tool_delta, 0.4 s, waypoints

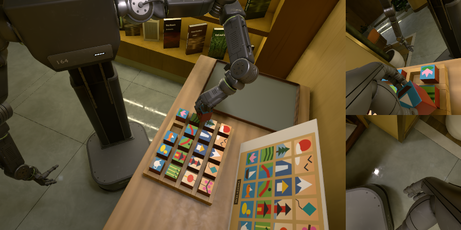R -561 1059 366, 48 61 63, -26 78 -57, 81, tips 13 -10 103, 18 89 104, 3 90 105, -11 90 102, -24 88 86. L 153 611 478, 0 100 0, 96 -1 29, 39, tips 12 -13 104, 20 -64 105, 6 -64 105, -8 -35 47, -18 -35 43. Base. Camera 1608, 4 81 59, 100 -4 0

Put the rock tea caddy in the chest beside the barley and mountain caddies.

R500500500t500500500i500500500r500500500 L504412499501500564486t501481496i499510498m500510497r500500500l500500500 B500500500
